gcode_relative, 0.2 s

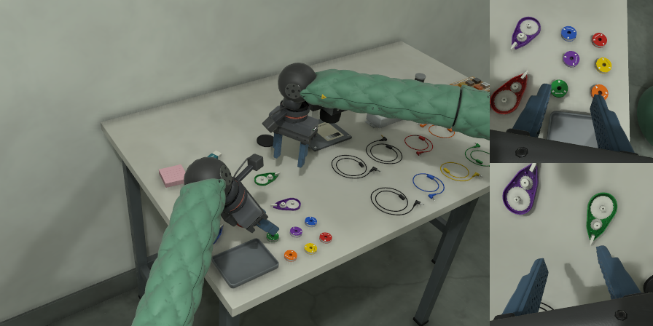R 1024 -151 76, -1 0 -100, 93 36 -1, 56. L 878 39 79, -10 -64 -76, -99 15 0, 46. Camera 265 591 873, 62 -49 -62, -60 -80 4

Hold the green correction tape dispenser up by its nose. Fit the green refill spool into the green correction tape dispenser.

T1 G91 G1 X13.9 Y10.6 Z-17.6 A0.0 B-0.2 C-14.8 S55.9
T2 G91 G1 X3.9 Y-18.0 Z-16.1 A-2.6 B0.4 C4.8 S45.7
